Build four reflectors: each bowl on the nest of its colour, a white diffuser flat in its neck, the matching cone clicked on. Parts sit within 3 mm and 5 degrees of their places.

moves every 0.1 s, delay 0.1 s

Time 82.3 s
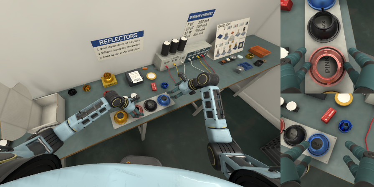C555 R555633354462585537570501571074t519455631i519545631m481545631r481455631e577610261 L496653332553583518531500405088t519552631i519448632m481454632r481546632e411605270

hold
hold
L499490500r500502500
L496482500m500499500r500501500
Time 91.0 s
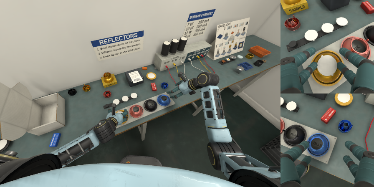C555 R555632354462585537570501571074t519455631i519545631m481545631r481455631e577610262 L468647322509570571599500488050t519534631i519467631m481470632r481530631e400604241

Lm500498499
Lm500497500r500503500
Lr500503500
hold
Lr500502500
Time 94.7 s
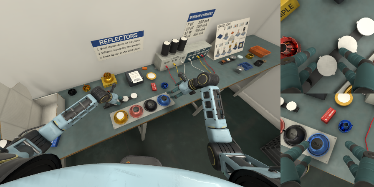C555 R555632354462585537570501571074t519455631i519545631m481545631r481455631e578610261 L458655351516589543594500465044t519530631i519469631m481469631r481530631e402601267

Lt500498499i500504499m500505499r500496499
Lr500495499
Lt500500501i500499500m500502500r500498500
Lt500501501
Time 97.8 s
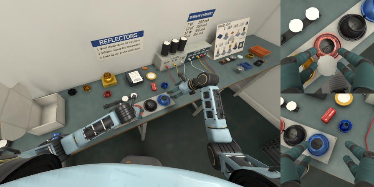C555 R555633354462585537570501571074t519455631i519545631m481545631r481455631e577610261 L491644323511588546596501474041t519529631i519471631m481471631r481529631e418611264

L504499520514499495500
L505500521517499495500
L505501519518499495500r500493499
L503504513517500495500
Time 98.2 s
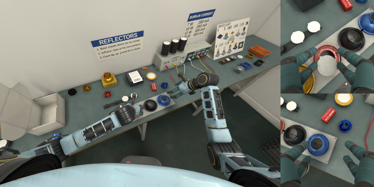C555 R555633354462585537570501571074t519455631i519545631m481545631r481455631e577610261 L493644331516577562597501475041t519529631i519471631m481471631r481529631e416610263

L501505506514500495500m500507499
L500506500
L499505498r500493498
L500504498m500508499
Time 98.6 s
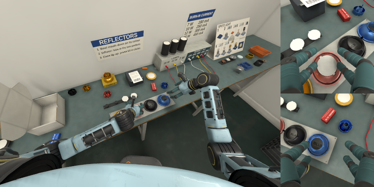C555 R555633354462585537570501571074t519455631i519545631m481545631r481455631e577610261 L493646333519568571597499475041t519529631i519471631m481471631r481529631e415611259

L500503498501500500500t500506500i500494500m500501499r500499499
Lr500500499
Li500495500m500500499r500501499
Lm500499500r500501500
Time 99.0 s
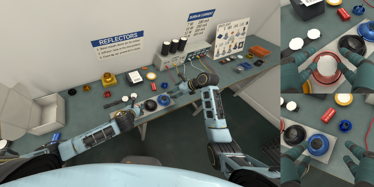C555 R555633354462585537570501571074t519455631i519545631m481545631r481455631e577610261 L493647333519568571597500475051t519534631i519466631m481470631r481530630e415611259

Lm500498500r500501500
Lm500498500r500502500
Lm500497500r500503500
Lr500503501
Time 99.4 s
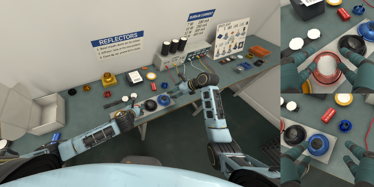C555 R555633354462585537570501571074t519455631i519545631m481545631r481455631e577610261 L493647333519568571597500475053t519534631i519466631m481468631r481533630e415611259

Lm500497501
hold
Lm500499500
hold
L499498499
L499491500e498497505
L496483503499500500500e496496509
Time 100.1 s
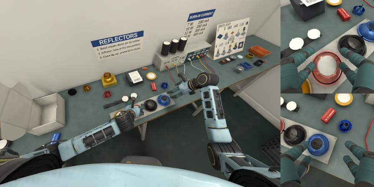C555 R555633354462585537570501571074t519455631i519545631m481545631r481455631e577610261 L493646333519568571597500475053t519534631i519466631m481466631r481535631e415611259

L488477514496502502500
L477479526492504503500t500502500i500498500m500498500r500502500
L468489537487507504500
L464502543485508505500
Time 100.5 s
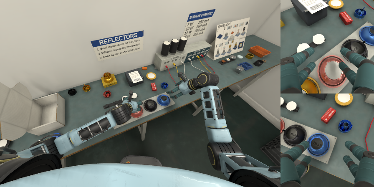C555 R555633354462585537570501571074t519455631i519545631m481545631r481455631e577610262 L487640340519574565596500471055t519536631i519465631m481465631r481535631e411607266

L464512543485508505500
L467516539486507504500e493482527
L474514529489505503500e497485521
L481510520492503502500
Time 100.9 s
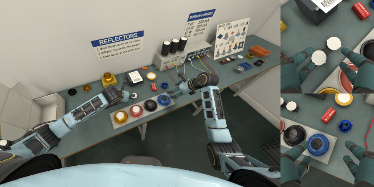C555 R555633354462585537570501571074t519455631i519545631m481545631r481455631e577610261 L476645354520585549593500463056t519536631i519464631m481464631r481536631e408600275

L490505510
hold
L499500500
R500499499
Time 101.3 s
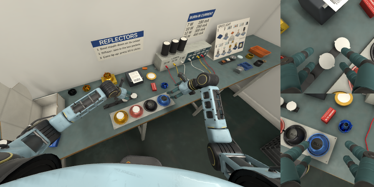C555 R555633354462585537570501571074t519455631i519545631m481545631r481455631e577610261 L473646356520587546592499462056t519536631i519464631m481464631r481536631e408599277

hold
L500500499
L501505501
L502511502500501501500
L502516504
L502517503
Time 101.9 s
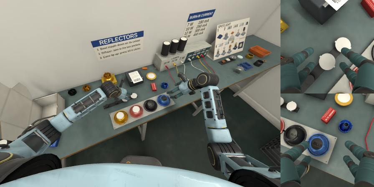C555 R555633354462585537570501571074t519455631i519545631m481545631r481455631e577610261 L473649357519587546592500461056t519536631i519464631m481464631r481536631e409600277

L501516502501500500500
L500513500
L500508499
hold
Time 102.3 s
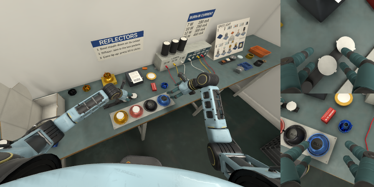C555 R555633354462585537570501571074t519455631i519545631m481545631r481455631e577610261 L474654358519587546592500461056t519536631i519464631m481464631r481536631e411601277

hold
Lt500495500i500505500m500505500r500495500
hold
Lt500495500i500505500m500505500r500495500
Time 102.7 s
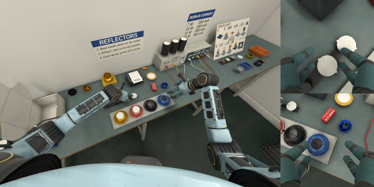C555 R555633354462585537570501571074t519455631i519545631m481545631r481455631e577610261 L474655358519586546592500461050t519533631i519467631m481467631r481533631e411602276

Lt500499500i500501500m500501500r500499500
Lt500496499i500506499m500506499r500494499
Lt500497500i500503500m500503500r500497500
Lt500496499i500505499m500505499r500494499
Lt500498500m500504500
Lt500500501i500499500m500501500r500499500
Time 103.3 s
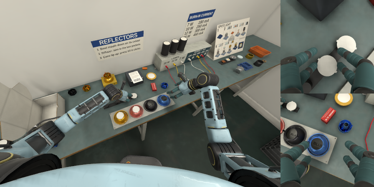C555 R555633354462585537570501571074t519455631i519545631m481545631r481455631e577610261 L474655358519586546592500461039t519528631i519472631m481470631r481530631e411602276

Lt500501501r500499500
Li500498501m500502500
Lr500498500
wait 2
L502490498m500503501r500497500
L506480496
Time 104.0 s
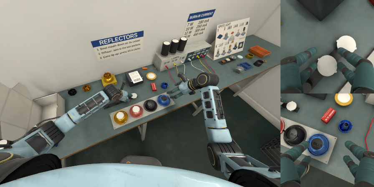C555 R555633354462585537570501571074t519455631i519545631m481545631r481455631e577610261 L474655358519586546592500461041t519528631i519471631m481470631r481530631e411601276

L518470488500502500500
L532467480500504500500m500504500e507500508
L545469472500506500500m500504499r500496499e514503509
L552474468500506500500e521506509
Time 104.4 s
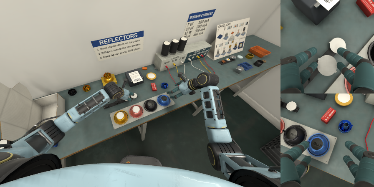C555 R555633354462585537570501571074t519455631i519545631m481545631r481455631e578610261 L479647355520586546591500459041t519528631i519471631m481470632r481530632e412601277

L555483465500506500500e528508507
L557490464500507500500m500504499
L555499465500507500500r500496499
L550505468500506500500m500504498
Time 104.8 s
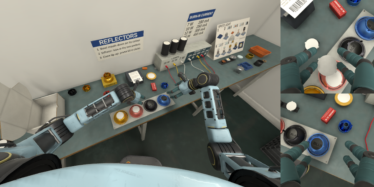C555 R555633354462585537570501571074t519455631i519545631m481545631r481455631e577610261 L500640342524586544588501452041t519528631i519471631m481471632r481529631e422605280

L537511475500505500500
L523514484m500505498
L510511492r500495499
hold
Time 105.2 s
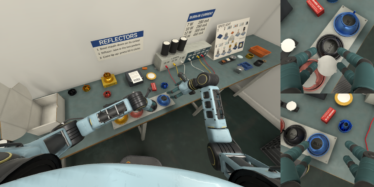C555 R555633354462585537570501571074t519455631i519545631m481545631r481455631e577610261 L512643334526586543585501447041t519528631i519471631m481471631r481529631e429607279

hold
L500500499
Lm500505500
hold
L502499503502501498500r500494499
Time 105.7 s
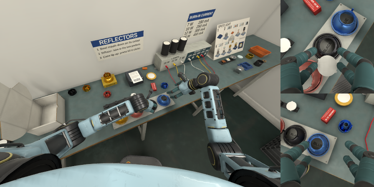C555 R555633354462585537570501571074t519455631i519545631m481545631r481455631e577610261 L513644334526586543585501447041t519528631i519471631m481471631r481529631e430607279

L504498507505501496500
L508498514510501494500e498500500
L511499518513500492500m500506499e499501499
L512500519515500490500e498502496
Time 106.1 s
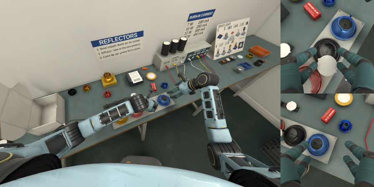C555 R555633354462585537570501571074t519455631i519545631m481545631r481455631e577610261 L515644339531581550584501447041t519528631i519471631m481471631r481529631e429607279

L511502517515500489500r500494499e498504492
L507504511514500490500e496505489
L503506505512500492500e495505488
L500506500508500495500
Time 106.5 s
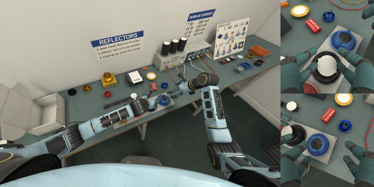C555 R555633354462585537570501571074t519455631i519545631m481545631r481455631e577610261 L519645344540567562585500447041t519528631i519471631m481471631r481529631e428609275

L499505498m500507499r500493499
L499504497
L499503498t500506500i500495500m500501500r500499500
Li500494500m500499500r500501500
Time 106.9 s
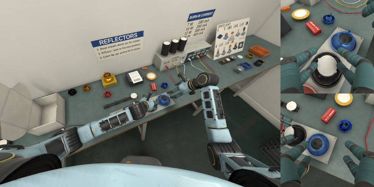C555 R555633354462585537570501571074t519455631i519545631m481545631r481455631e577610261 L519647343541564565585500447043t519529631i519470631m481471631r481529631e427610273

Li500495500m500498500r500502500
Lr500502500
Lm500498500r500502500
Lm500497500r500503500
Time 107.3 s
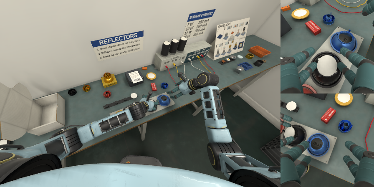C555 R555633354462585537570501571074t519455631i519545631m481545631r481455631e577610261 L519647343541564565585500447052t519534631i519466631m481469631r481531631e427610273

Lm500497500r500503500
hold
hold
Lm500499500
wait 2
R504499491500501500500 L499492499
R509499482500503500500 L497484501
R517500468501505500500 L488477507498497501500
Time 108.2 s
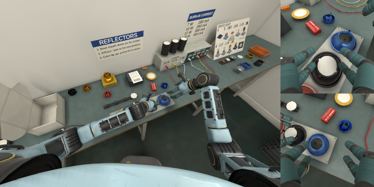C555 R555633354462585537570501571074t519455631i519545631m481545631r481455631e577610261 L519646343541564565585500447052t519534631i519466631m481466631r481534631e427610273

R523500459501507500500 L477476514494494503500t500502500i500498500m500497500r500503500
R526500454500507499500 L466484522491491504500e491489516
R526500455500507499500e504506456 L460495527490489505500i500498500m500498500e491489516
R521500463500506499500 L456505530489487505500r500501500e493490514
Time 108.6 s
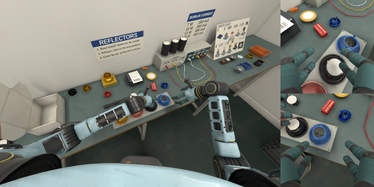C555 R562633342465584540575500566074t519455631i519545631m481545631r481455631e580613248 L512639347536569563587499451054t519535631i519465631m481464631r481536631e425607277

R515500473500505500500 L455512530488486505500e496491512
R508500485 L458514527488487505500e499492511
L463514524490489505500e500493511
L471512518492491504500
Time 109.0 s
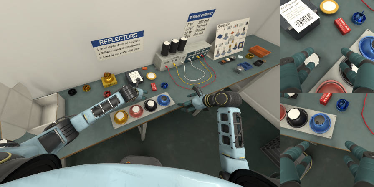C555 R568633332468584543579499561074t519455631i519545631m481545631r481455631e580614237 L497643358523579557594498465056t519536631i519464631m481464631r481536631e423604281

L479508513495494503500
L488504506
L495501502
L499500500500499500500
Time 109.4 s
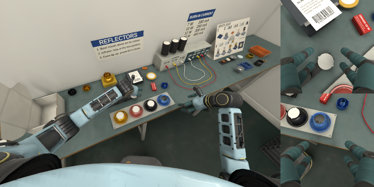C555 R568633331468585542579500561074t519455631i519545631m481545631r481455631e580614237 L489646363515584552596500473056t519536631i519464631m481464631r481536631e423602283

hold
L500499499
L500500499
L500504501
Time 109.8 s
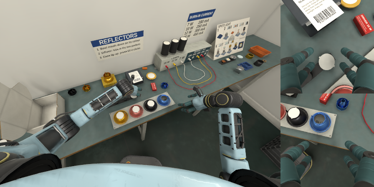C555 R568633331468585542579500561074t519455631i519545631m481545631r481455631e580614237 L488646363514584552597500474056t519536631i519464631m481464631r481536631e423603283

L500510503
L500515505500499500500
L500518504
L500516502
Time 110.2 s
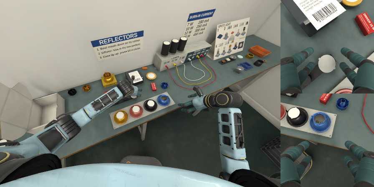C555 R569633331468585542579500561074t519455631i519545631m481545631r481455631e580614237 L489650365514584552597500475056t519536631i519464631m481464631r481536631e424603283

L500513500
L500508499
hold
hold
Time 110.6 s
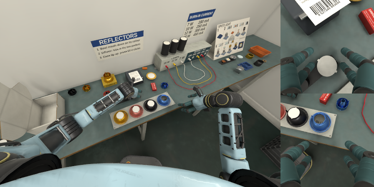C555 R568633331468585542579500561074t519455631i519545631m481545631r481455631e580614237 L489654365514584552597500475056t519536631i519464631m481464631r481536631e426604283

Lt500495500i500505500m500505500r500495500
hold
Lt500495500i500505500m500505500r500495500
Lt500496500i500505500m500505500r500495500
Lt500496499i500506499m500506499r500494499
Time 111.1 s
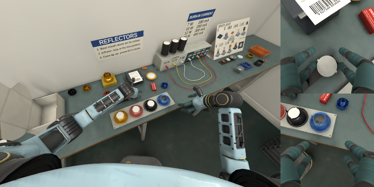C555 R568633331468585542579500561074t519455631i519545631m481545631r481455631e580614237 L489654365514584552597500475046t519531631i519468631m481468631r481532631e426604283

Lt500498500i500502500m500503500r500497500
Li500501500
hold
Lr500498500
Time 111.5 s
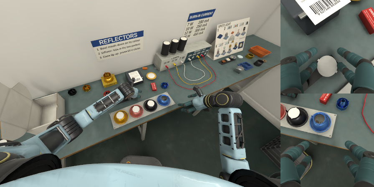C555 R568633331468585542579500561074t519455631i519545631m481545631r481455631e580614237 L489654365514584552597500475041t519528631i519472631m481470631r481530631e426604283

Lm500502500
Lm500503500r500497500
hold
L500498499m500503499
L502490497
L506481493m500503499r500497499
L517474482500503500500r500496499e499498502
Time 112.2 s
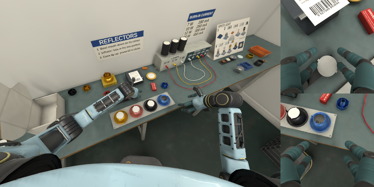C555 R568633331468585542579500561074t519455631i519545631m481545631r481455631e580614237 L490652364514584553597500475041t519528631i519472631m481471631r481530631e426604283

L529472471500507500500m500504500
L539473461500510500500
L545474457500510500500
L548477456500511500500m500504499r500496499
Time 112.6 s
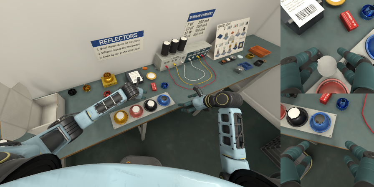C555 R569633331468585542579500561074t519455631i519545631m481545631r481455631e580614237 L501643353518584551594500466041t519528631i519472631m481470631r481529631e428604283

L551480458500512500500e523502503
L556487466500513500500m500505499e530499506
L560494477500513500500e537497509
L558506494500512500500r500495500e542494510
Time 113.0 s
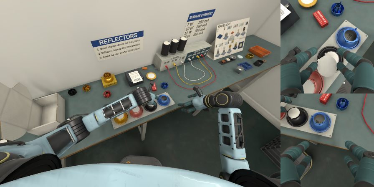C555 R569633331468585542579500561074t519455631i519545631m481545631r481455631e580614237 L517638342524584549589500455041t519528631i519472631m481471631r481529631e434605283

L552515508500511499500
L538517515500508499500
L525515513500506499500r500495499
L512508508
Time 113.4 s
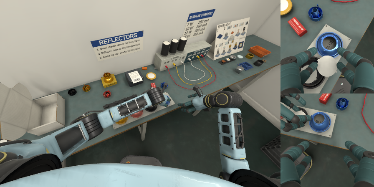C555 R568633331468585542579500561074t519455631i519545631m481545631r481455631e580614237 L535643344530584545583500444041t519528631i519472631m481471631r481529631e449602287

Lm500506499
Lr500495499
hold
hold
hold
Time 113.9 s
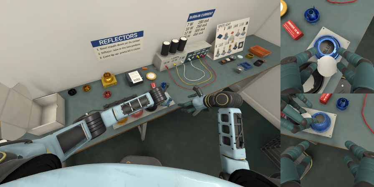C555 R568633331468585542579500561074t519455631i519545631m481545631r481455631e580614237 L537644345531584545582500443041t519528631i519472631m481471631r481529631e451602287

Lr500494499
L498499500m500507499
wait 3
L501500503502500498500
L504499507505500496500r500494498
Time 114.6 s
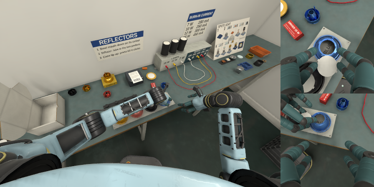C555 R568633331468585542579500561074t519455631i519545631m481545631r481455631e580614237 L537644346531584545582500443041t519528631i519472631m481471631r481529631e451602287

L508499513509500493500
L512499516513500491500
L512501517515500490500r500493499
L511502515515500490500
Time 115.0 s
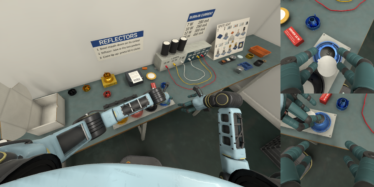C555 R568633331468585542579500561074t519455631i519545631m481545631r481455631e580614237 L539644350536577552582500443041t519528631i519472631m481471631r481529631e451602286

L506504510514500490500m500507498
L503506505512500492500
L500507500
L499505498504500497500m500507499
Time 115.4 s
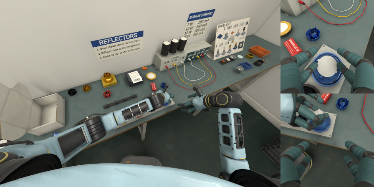C555 R568633331468585542579500561074t519455631i519545631m481545631r481455631e580614237 L543645355544562564582500443041t519528631i519472631m481471631r481529631e451605283

L499503497
L498502498t500506500i500494500m500501500r500499500e497499502
Lm500500499r500500499e498498503
Lm500499500r500501500
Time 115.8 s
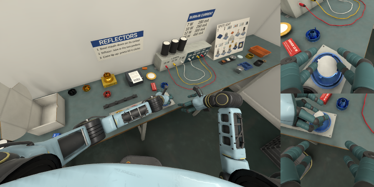C555 R568633331468585542579500561074t519455631i519545631m481545631r481455631e580614237 L543647354546560566582500443045t519531631i519469631m481471631r481530631e450605283

L499500499m500499500r500501500
Lm500498500r500501500
Lm500497500r500502500
Lm500496500r500502500
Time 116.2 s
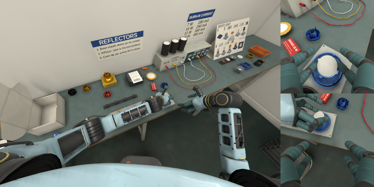C555 R568633331468585542579500561074t519455631i519545631m481545631r481455631e580614237 L542647354546560566582500443052t519534631i519466631m481469631r481531631e450605283

Lr500503500
hold
hold
hold
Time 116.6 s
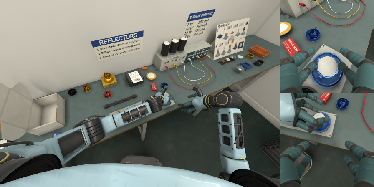C555 R568633331468585542579500561074t519455631i519545631m481545631r481455631e580614237 L543647354546560565582500443052t519534631i519466631m481466631r481534631e450605282

hold
hold
hold
hold
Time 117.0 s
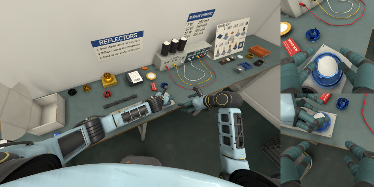C555 R568633331468585542579500561074t519455631i519545631m481545631r481455631e580614237 L543647354546560565582500443052t519534631i519466631m481466631r481534631e450605283

hold
hold
hold
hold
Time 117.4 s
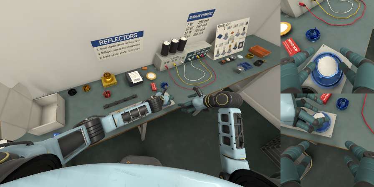C555 R568633331468585542579500561074t519455631i519545631m481545631r481455631e580614237 L543647354546560565582500443052t519534631i519466631m481466631r481534631e450605283

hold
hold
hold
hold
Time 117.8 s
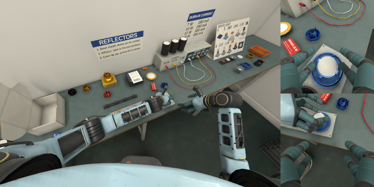C555 R568633331468585542579500561074t519455631i519545631m481545631r481455631e580614237 L543647354546560565582500443052t519534631i519466631m481466631r481534631e450605283

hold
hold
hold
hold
